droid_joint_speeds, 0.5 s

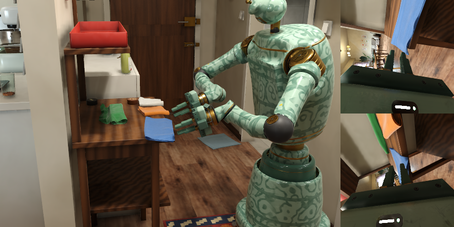R joints 67 36 -93 127 15 -107 -142, 531 -103 816, 93 6 -36, -36 4 -93, 17. L joints 64 43 -85 125 8 -86 22, 561 119 817, 92 -15 -35, -35 3 -94, 17. Torso joints 199. Base. Camera 848 1419 1324, -18 -93 -31, -98 19 0

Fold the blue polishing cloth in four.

[-0.04, 0.00, 0.01, 0.05, -0.01, -0.07, 0.01, 0.85, -0.04, 0.02, -0.01, 0.06, -0.05, -0.05, 0.01, 0.85, 0.000, 0.000, 0.000, 0.000]
